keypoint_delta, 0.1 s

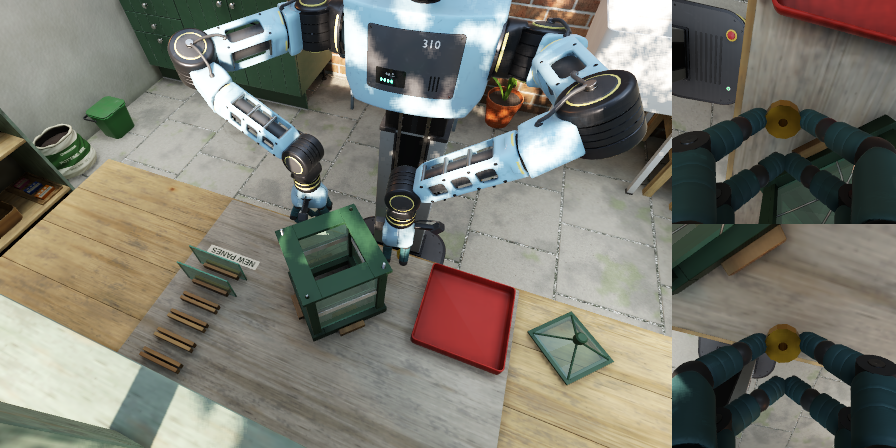R -93 734 560, 0 100 1, -99 0 11, 19, tips 18 -18 131, 19 17 131, -19 7 127, -19 -5 127. L 103 730 452, 0 100 0, -18 1 -98, 20, tips 18 17 131, 19 -19 131, -19 -5 127, -19 7 127. Camera 810, -4 80 59, 100 5 0

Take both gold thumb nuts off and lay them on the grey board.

R501542502484499501514499498t500513496i500479491m500493497r500507497 L501544501502500512497501484t501487496i499521491m500507496r500494497
